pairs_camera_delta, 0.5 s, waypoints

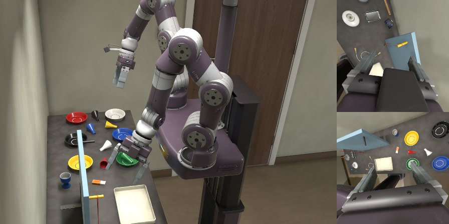R -222 -127 1778, -29 95 13, -30 -22 93, 94. L -155 208 1353, -47 87 16, -87 -48 3, 94. Camera 1281, 6 -86 -51

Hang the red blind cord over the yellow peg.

R: position x=-1 y=+0 z=+0 | L: position x=+11 y=-5 z=+2 rotation rx=+0.0 ry=+0.1 rz=-0.3
